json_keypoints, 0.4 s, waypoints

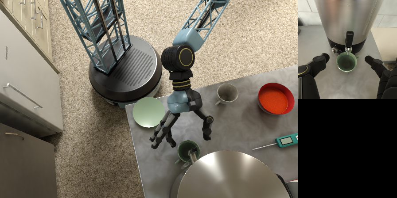R 712 -464 1006, 55 -61 -56, -74 -67 0, 97, tips 0 -61 176, 30 124 157, 0 59 178, -30 125 157. Camera 697 -660 1749, -23 31 -92, 85 52 -4
{"arm": {"points": [645.1, -390.2, 1073.5, 755.0, -424.3, 1005.8, 668.4, -502.9, 1005.8], "thumb": [0.0, -61.2, 175.9], "index": [30.3, 124.5, 157.0], "middle": [0.0, 59.0, 178.3], "ring": [-30.3, 124.7, 157.0]}}

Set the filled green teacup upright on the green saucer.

{"arm": {"points": [647.2, -388.5, 1044.1, 757.7, -421.6, 974.8, 666.4, -502.1, 974.7], "thumb": [0.0, -64.0, 175.8], "index": [30.3, 124.8, 156.7], "middle": [0.0, 60.9, 178.2], "ring": [-30.3, 123.9, 157.4]}}
